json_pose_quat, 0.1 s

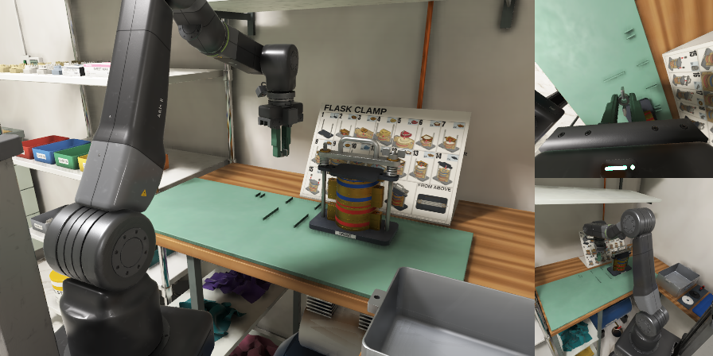R 556 -189 181, 0 1 -100, 78 -63 0, 19. Base. Camera -401 -358 448, 92 20 -33, 20 -98 -2
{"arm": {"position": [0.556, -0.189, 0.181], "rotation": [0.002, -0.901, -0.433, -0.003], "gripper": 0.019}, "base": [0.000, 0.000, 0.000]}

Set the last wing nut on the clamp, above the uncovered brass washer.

{"arm": {"position": [0.538, -0.235, 0.212], "rotation": [0.002, -0.928, -0.373, 0.002], "gripper": 0.000}}
